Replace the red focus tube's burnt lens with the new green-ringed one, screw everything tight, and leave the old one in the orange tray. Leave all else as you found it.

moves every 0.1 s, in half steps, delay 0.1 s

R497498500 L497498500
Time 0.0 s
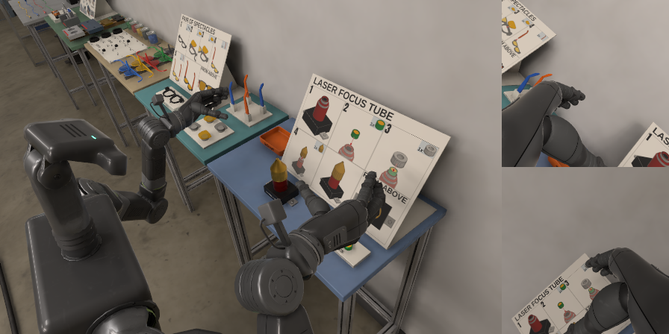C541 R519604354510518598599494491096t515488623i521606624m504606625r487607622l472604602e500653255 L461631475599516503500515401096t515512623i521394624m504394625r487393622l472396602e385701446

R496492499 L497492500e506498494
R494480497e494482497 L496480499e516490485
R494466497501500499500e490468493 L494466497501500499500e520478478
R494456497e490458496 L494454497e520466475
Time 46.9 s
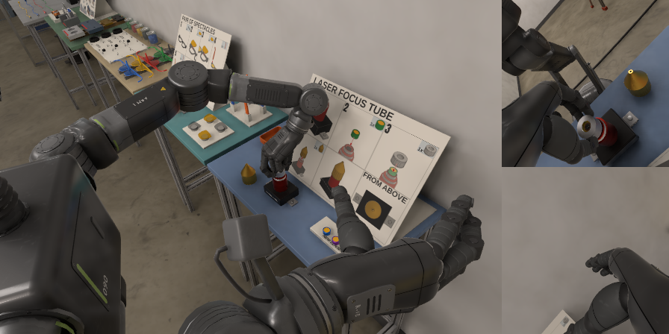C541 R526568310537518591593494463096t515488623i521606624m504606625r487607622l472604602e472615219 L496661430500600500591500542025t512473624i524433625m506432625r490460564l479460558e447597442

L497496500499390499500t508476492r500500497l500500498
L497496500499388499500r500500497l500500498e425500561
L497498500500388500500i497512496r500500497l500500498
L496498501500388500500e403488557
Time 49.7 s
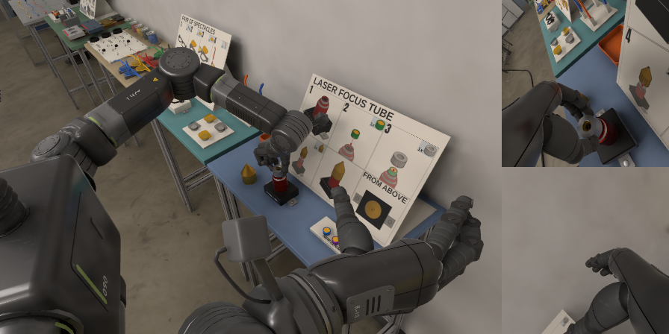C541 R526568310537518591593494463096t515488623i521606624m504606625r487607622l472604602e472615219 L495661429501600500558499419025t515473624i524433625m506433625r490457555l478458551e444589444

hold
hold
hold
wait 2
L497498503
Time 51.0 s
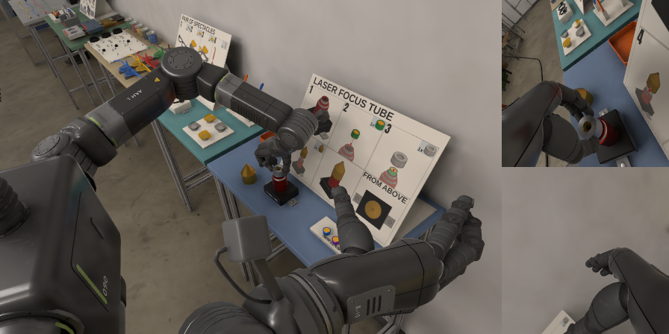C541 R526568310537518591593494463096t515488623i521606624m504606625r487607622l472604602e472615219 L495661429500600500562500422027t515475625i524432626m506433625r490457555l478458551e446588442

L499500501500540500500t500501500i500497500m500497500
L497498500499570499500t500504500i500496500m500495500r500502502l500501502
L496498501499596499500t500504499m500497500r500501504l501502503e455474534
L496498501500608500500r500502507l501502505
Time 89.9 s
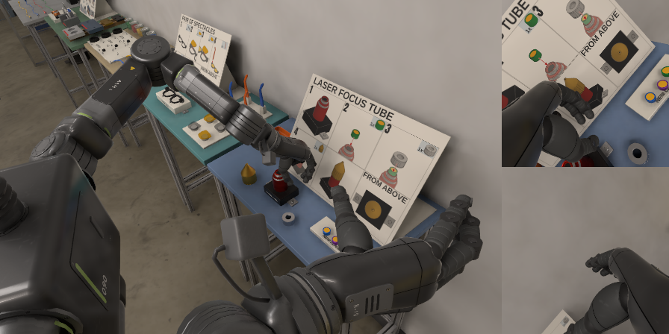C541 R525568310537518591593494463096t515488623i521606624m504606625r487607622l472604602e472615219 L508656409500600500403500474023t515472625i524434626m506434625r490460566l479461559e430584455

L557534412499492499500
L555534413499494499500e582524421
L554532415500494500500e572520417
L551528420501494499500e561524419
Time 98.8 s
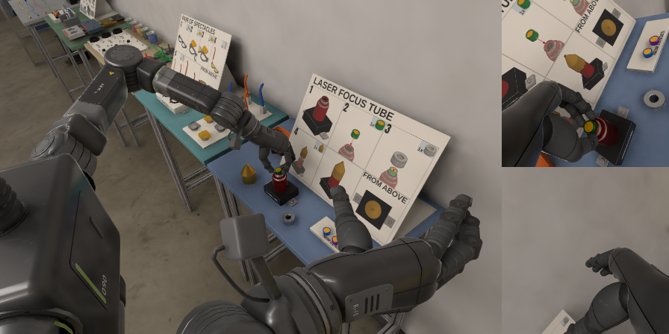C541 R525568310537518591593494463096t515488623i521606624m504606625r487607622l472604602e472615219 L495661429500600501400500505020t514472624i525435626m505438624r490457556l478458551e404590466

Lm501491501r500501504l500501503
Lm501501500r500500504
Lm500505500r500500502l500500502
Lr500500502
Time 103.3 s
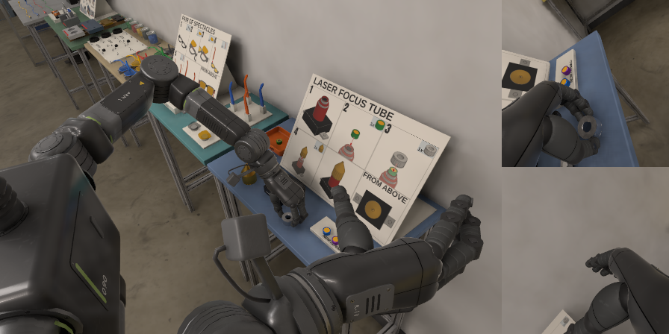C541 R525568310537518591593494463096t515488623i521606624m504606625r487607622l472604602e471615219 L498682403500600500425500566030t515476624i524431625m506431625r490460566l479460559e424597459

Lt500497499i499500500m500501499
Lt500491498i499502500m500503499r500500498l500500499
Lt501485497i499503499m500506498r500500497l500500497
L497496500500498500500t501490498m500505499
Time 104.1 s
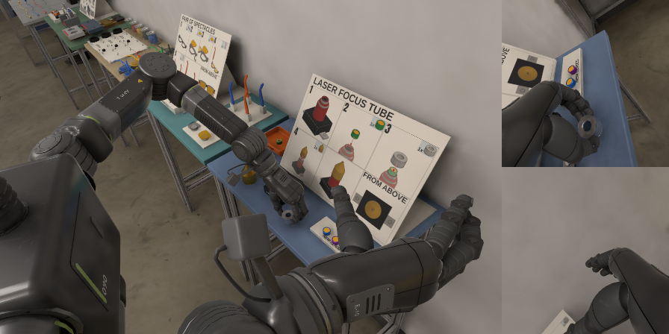C541 R526568310537518591593494463096t515488623i521606624m504606625r487607622l472604602e471615219 L498679403500600500418500558027t515474624i524432625m506432625r490460561l479460556e424595459

L499436501501440499500t500490498l500500498e477508511
L499424501501424499500t501488497i499505499m500507498r500499497l500500498e496492501
L499418504500412500500t501486497i499506499l500500498
L500428511500408500500r499499498l500499498
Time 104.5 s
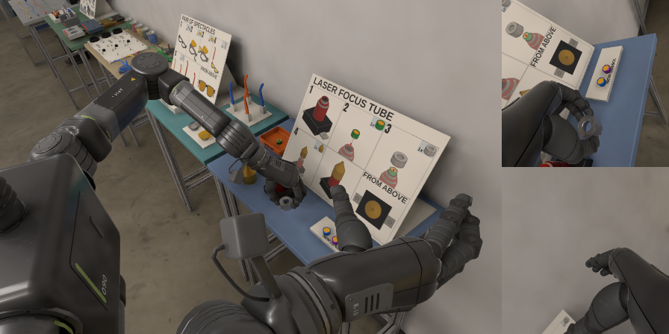C541 R525568310537518591593494463096t515488623i521606624m504606625r487607622l472604602e471615219 L498664403500600500401500512027t515474624i524432625m507432625r491459558l479459553e420595461

L500446520500404500500i499506498r499499498e544478477
L497468531500400503500m499508497e552480470
L496482540500398503500e556488469
L495490544501400501500r500498499e552494467
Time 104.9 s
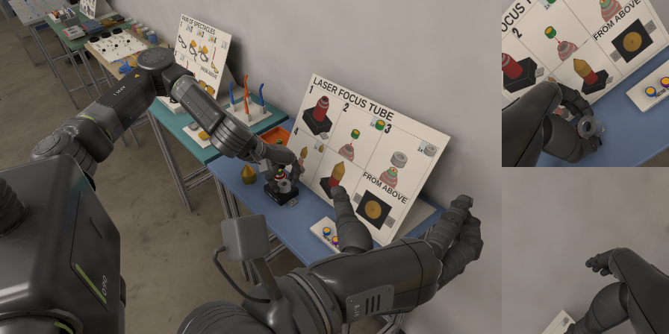C541 R525568310537518591593494463096t515488623i521606624m504606625r487607622l472604602e472615219 L498654409500600499418500443026t515474624i524432625m506432625r490458556l478458551e427591457

L493494542501400501500e550500466
L493494542500400503500e547494466
L493496542500400503500e542464460
L495494544500400503500e538440455
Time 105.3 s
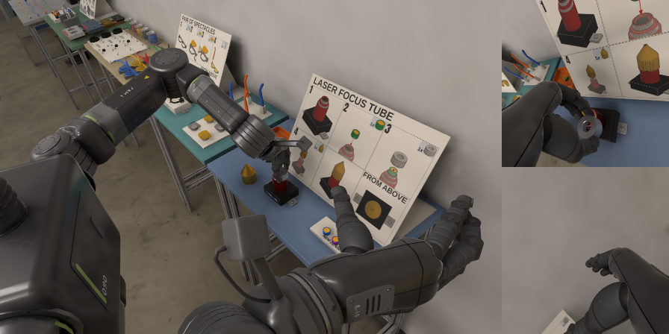C541 R526568310537518591593494463096t515488623i521606624m504606625r487607622l472604602e472615219 L497653417501600499470500405026t515474624i524432625m506433625r490457556l478458551e437590451

L493494542500402503500e531450460
L495496538501410501500e525472468
L495504532501426501500e516496482
L497510525500448500500
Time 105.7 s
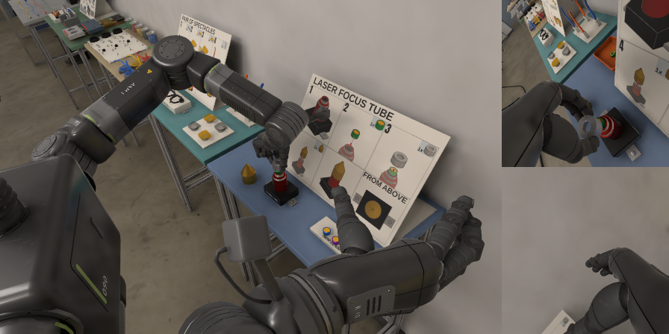C541 R526568310537518591593494463096t515488623i521606624m504606625r487607622l472604602e472615219 L496652427500600500546500411026t515474624i524432625m506433625r490457556l478458551e444581443

L495516515499470501500
L497512506500486500500
L496510501
L497504500
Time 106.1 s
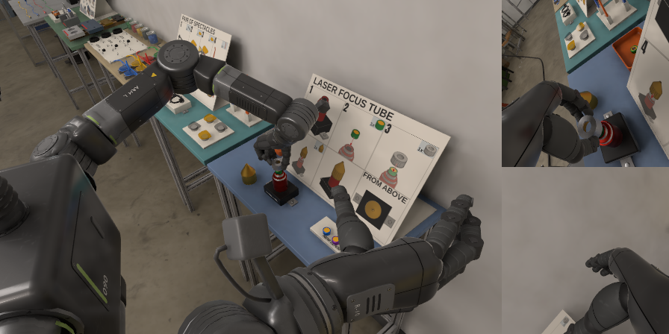C541 R526568310537518591593494463096t515488623i521606624m504606625r487607622l472604602e472615219 L496655429500600500564500423026t515474624i524432625m506433625r490457556l478458551e446584442

hold
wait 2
L497502500
L497506500
L497508500
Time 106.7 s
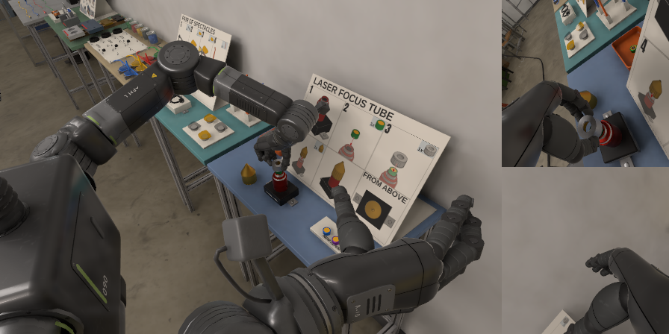C541 R526568310537518591593494463096t515488623i521606624m504606625r487607622l472604602e472615219 L496656429500600500563500423026t515474624i524432625m506433625r490457556l478458551e446584442

L499508501
L499508501
L497508500
L497508500
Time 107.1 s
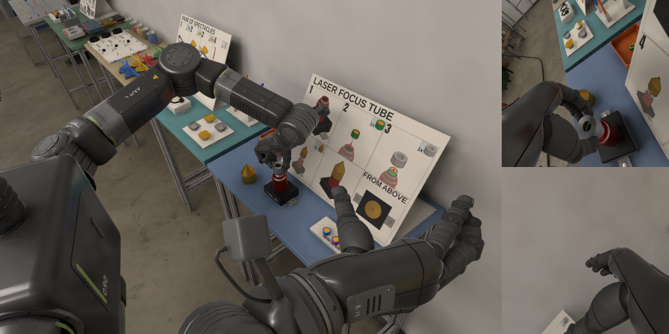C541 R526568310537518591593494463096t515488623i521606624m504606625r487607622l472604602e472615219 L496658429500600500563500422026t515474624i524432625m506433625r490457556l478458551e446585442

L497508500
L499508501
L499506501
hold
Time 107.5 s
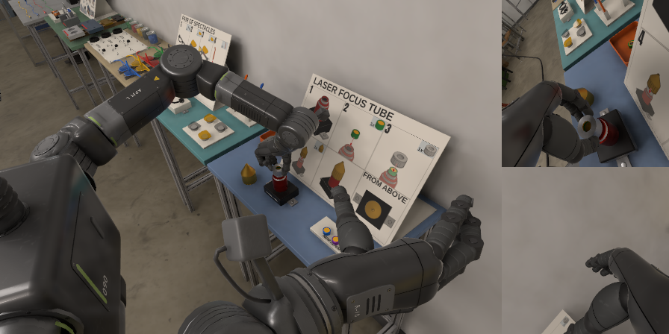C541 R526568310537518591593494463096t515488623i521606624m504606625r487607622l472604602e472615219 L496661429500600500563500422026t515474624i524432625m506433625r490457556l478458551e447586442

hold
hold
L497502500500522500500
L499502501500550500500
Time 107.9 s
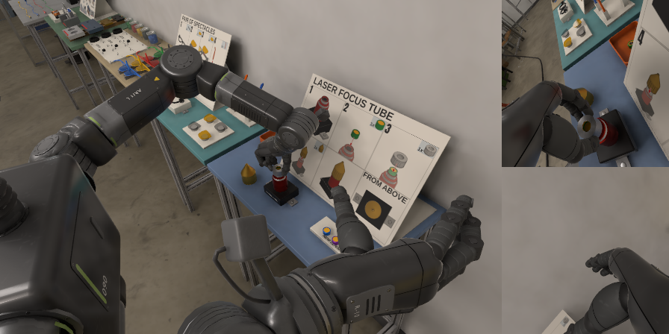C541 R526568310537518591593494463096t515488623i521606624m504606625r487607622l472604602e472615219 L496661429500600500562500421026t515473624i524432625m506433625r490457556l478458551e447587442

L497502503499578499500e468476525
L497500503499600499500
L497500503500612500500
L499502501500614500500e433484548
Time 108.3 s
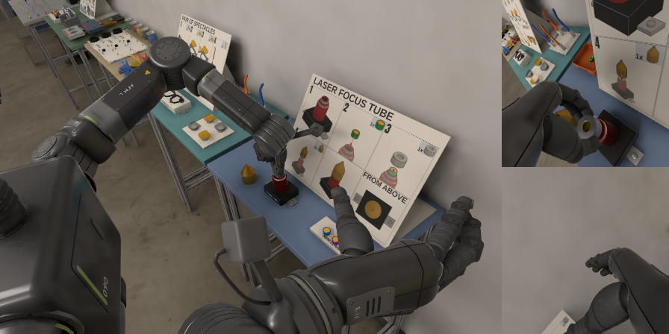C541 R525568309537518591593494463096t515488623i521606624m504606625r487607622l472604602e472615219 L495661429500600500505500400026t515474624i524432625m506433625r490457556l478458551e440583447

L497502500500612500500e421510556
L497502500500612500500
L499502501500612500500e394536560
L497500503500610500500t500486496m501506498
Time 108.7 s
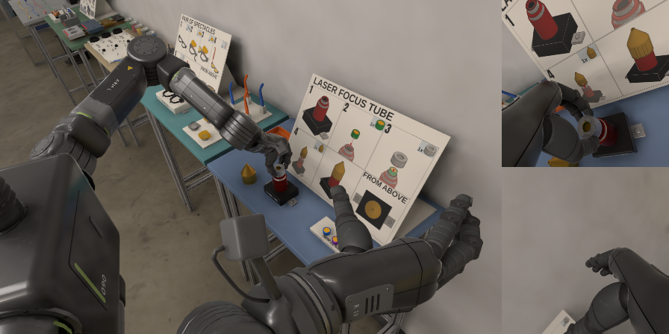C541 R525568310537517591593494464096t515488623i521606624m504606625r487607622l472604602e471614219 L495661429499600500429499430026t515474625i524432625m506433625r490457556l478458551e423584458

L497500503499600499500
L499502501499588499500
L497502500499578499500e464500509
L497502500499570499500
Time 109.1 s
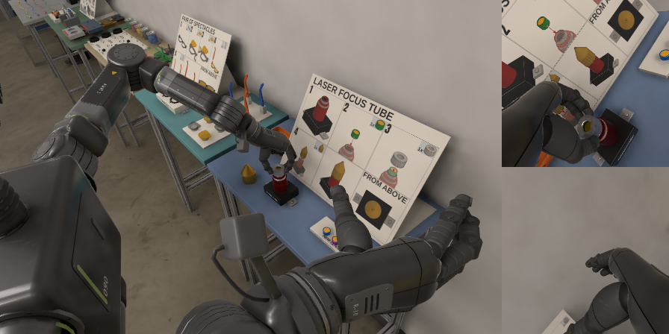C541 R525568310537518591593494463096t515488623i521606624m504606625r487607622l472604602e472615219 L495661429499600501400499494026t515473624i524432625m507432625r490457556l478458551e406589465

L499500501499566499500
L499500501500562500500
L499500501499562501500
L499500501499564501500
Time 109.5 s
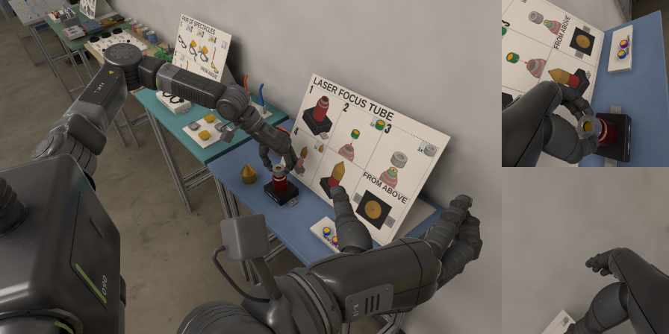C541 R525568310537518591593494463096t515488623i521606624m504606625r487607622l472604602e472615219 L495661429500600501407500536026t515473624i524432625m507432625r490457556l478458551e404589466

L499500501500566500500
L499500501500570500500
L499500501499582501500
L500500500499594501500
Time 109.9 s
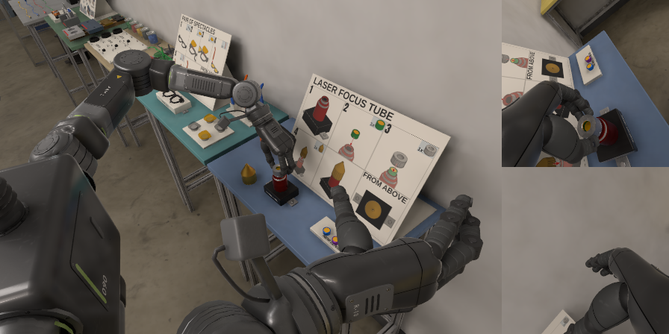C541 R525568310537518591593494463096t515488623i521606624m504606625r487607622l472604602e472615219 L495661430500600501440499580026t515473624i524431625m507432625r490457556l478458551e409593465

L500500500500604500500e583516468
L499500499500608500500
L499500499500612500500e596504447
L499500499500612500500
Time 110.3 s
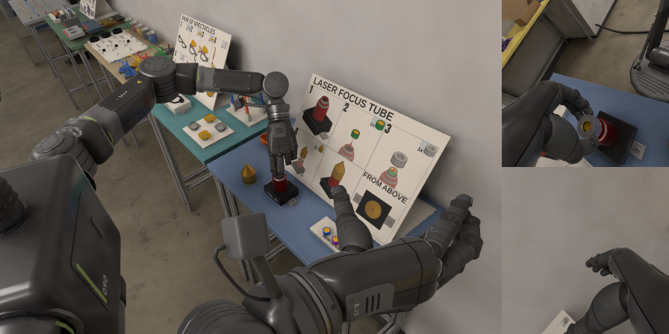C541 R526568310537518591593494463096t515488623i521606624m504606625r487607622l472604602e472615219 L495661430501600500503500600026t515473624i524432625m507432625r490457556l478458551e425597459

L499500499503612500500
L497500500503612500500e570496441
L497500500503612500500
L497500500503606500500e540488458
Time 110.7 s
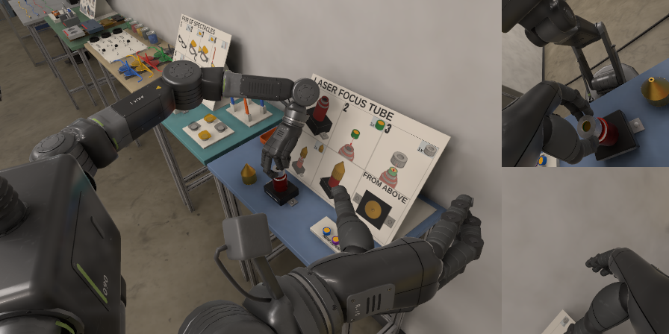C541 R526568310537518591593494463096t515488623i521606624m504606625r487607622l472604602e472615219 L496661430501600499576500565026t515473624i524432625m507432625r490457556l478458551e443598447

L497500500501570501500
L499500501503530500500
hold
hold
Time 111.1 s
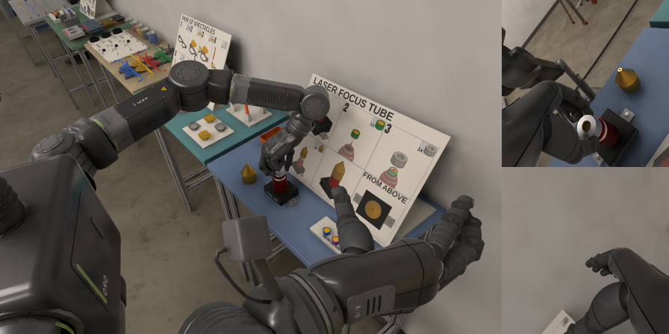C541 R526568310537518591593494463096t515488623i521606624m504606625r487607622l472604602e471615219 L496661429500600499598500517026t515474624i524432625m507433625r490457556l478458551e448596441

L499500501500494500500t500489498m500506499
L499500501500488500500t500496499i500502500m500502500
L499500501500476500500t500501500i500499500m500499500
L499500501501456499500
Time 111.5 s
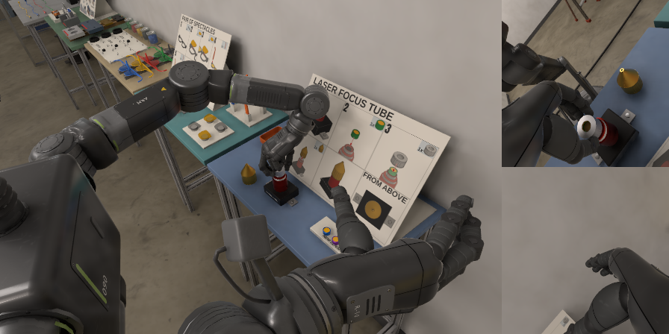C541 R526568310537518591593494463096t515488623i521606624m504606625r487607622l472604602e471615219 L496661429500600499597500523027t515474624i524432625m507432625r490457556l478458551e448596442

L497500503501426499500t501502500i500498500m500498500e475504526
L496500501500402500500t501502500i500498500m500498500
L497498503500392500500t501503500i500497500m500497500e440504553
L497496503499388499500i500499500r500500501
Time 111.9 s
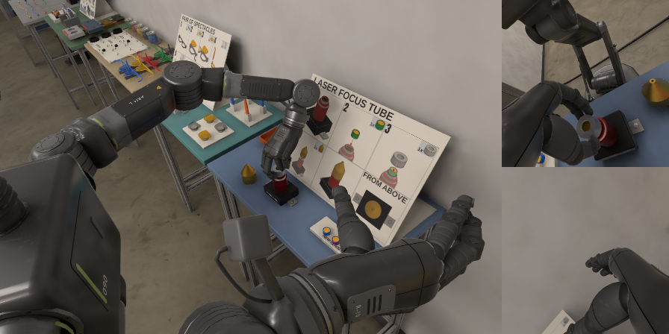C541 R526568310537518591593494464096t515488623i521606624m504606625r487607622l472604602e471615219 L496661429500600501575500566032t515476624i524430625m507430625r490457556l478458551e443598447

L499494501499388499500t500502500i500499500r500501502l500502504e411492560
L497496500499388499500m500499500r500502506l500501503
L497496500499386499500i500499500r500501503l500502506
L497496500499388499500t500501500r500502506e404484542
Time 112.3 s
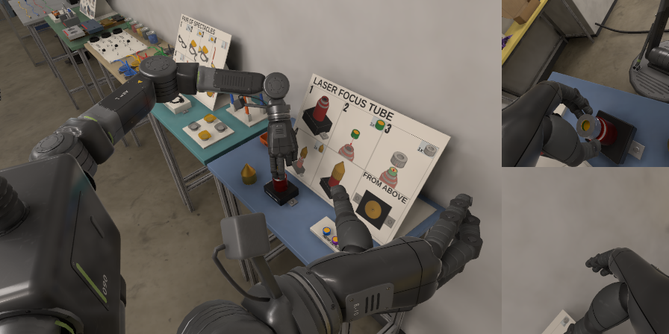C541 R525568310537518591593494464096t515488623i521606624m504606625r487607622l472604602e471615219 L495662430499600501492499600036t515479624i524428625m507427625r490458560l478460554e426597459

L499496499500400497500r500501505l501501504
L497496497500410497500e437472516
L497496497499418499500r500500502
L499496499499430499500r500500501l500500501
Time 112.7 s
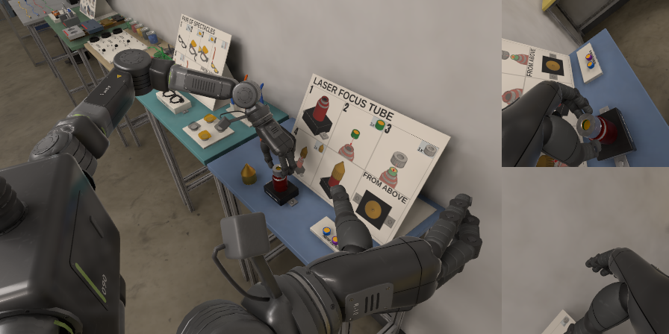C541 R525568310537518591593494464096t515488623i521606624m504606625r487607622l472604602e471615219 L495661430499600501427499569037t515479624i524427625m507427625r490460565l479461559e409593465

L499498499500438500500
L500496497500440500500e486494503
L499498496500438500500e490512504
L499498499500434500500e496520504
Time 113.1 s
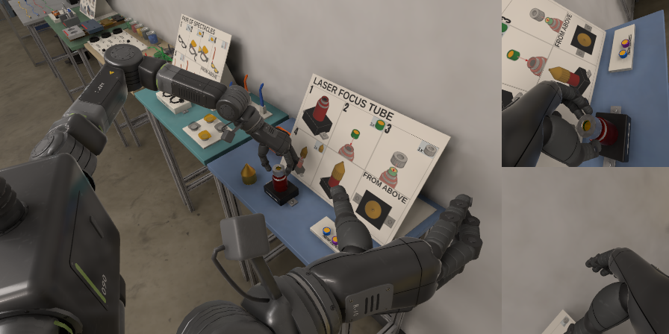C541 R525568310537518591593494463096t515488623i521606624m504606625r487607622l472604602e471615219 L495661429499600500404499528037t515480624i524427625m507427625r490460566l478461560e404589466

L500496500501432499500
L500498500501426499500
L501498499500416500500
L501498499500406500500
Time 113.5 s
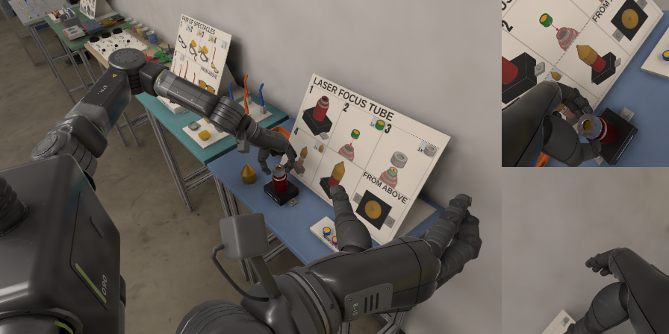C541 R525568310537518591593494463096t515488623i521606624m504606625r487607622l472604602e472615219 L495661429499600500403499476037t515480624i524427625m507427625r490460566l478461560e406592466

L501498499500396500500e585496471
L501498499501392501500
L501500499501388501500e599498452
L499500499501386501500
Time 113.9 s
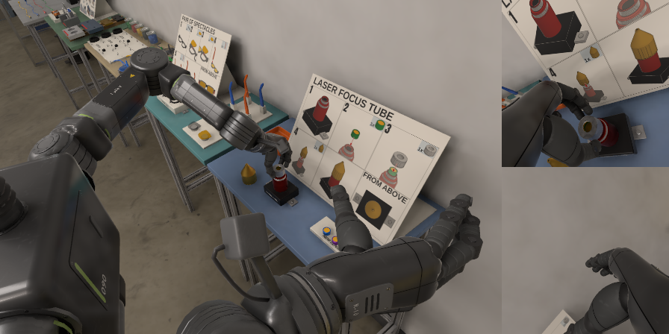C541 R525568310537518591593494463096t515488623i521606624m504606625r487607622l472604602e471614219 L495661429500600499448499415037t515480624i524427625m507427625r490460566l478461560e422592460

L499498499500388503500e582506446
L499498499500388503500e573486443
Re499496499 L497498500500388503500e565472440
L497496500500396503500e552466444
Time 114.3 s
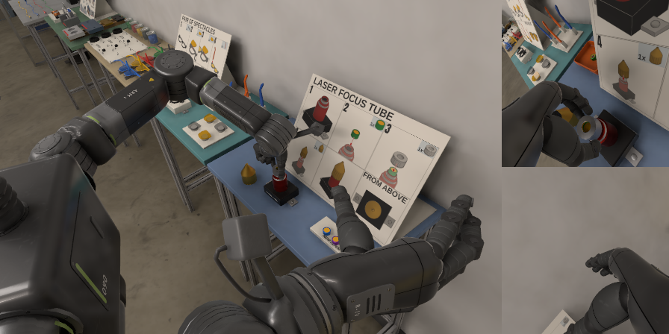C541 R526568310537518591593494463096t515488623i521606624m504606625r487607622l472604602e471614219 L496661429501600499518499402037t515480624i524427625m507427625r490460566l478461560e439592449

L499496499500434503500
hold
hold
L497500503499500499500
